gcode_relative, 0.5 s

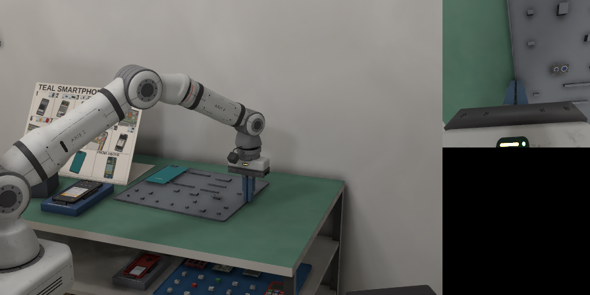R 658 -357 817, 0 0 -100, 5 100 0, 3. Base. Camera -952 -996 1539, 87 39 -31, 41 -91 -1

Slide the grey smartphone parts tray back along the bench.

G91 G1 X-0.1 Y-10.5 Z0.7 A0.0 B0.0 C0.0 S0.0
